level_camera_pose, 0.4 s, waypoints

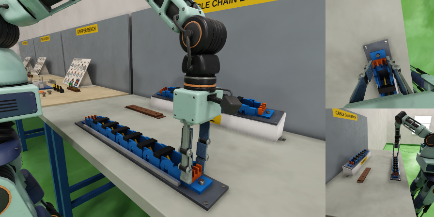R 76 238 367, 1 100 0, -70 0 -71, 43. Base. Camera 282, 1 26 97, 100 -2 0
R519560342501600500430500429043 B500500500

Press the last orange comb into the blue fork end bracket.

R519558342501600499430500429034
